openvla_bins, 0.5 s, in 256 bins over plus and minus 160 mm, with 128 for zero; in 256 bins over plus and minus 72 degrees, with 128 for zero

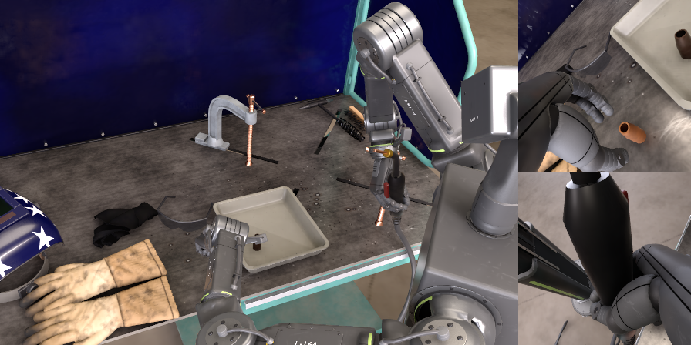R 327 71 1218, 69 71 14, -70 70 -12, 0, tips 13 33 103, 19 44 104, 6 47 104, -8 37 46, -18 35 43. L -96 203 1248, -4 79 62, 41 58 -71, 38, tips 12 -14 105, 20 -64 106, 5 -65 105, -8 -34 55, -18 -33 50. Camera 1913, 5 -79 -62

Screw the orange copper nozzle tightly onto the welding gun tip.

128 128 128 128 128 128 0 128 128 128 128 128 128 128 128 128 128 128 128 128 128 128 122 153 162 128 128 128 119 128 128 128 128 128 128 128 128 128 128 128 128 128 128 128
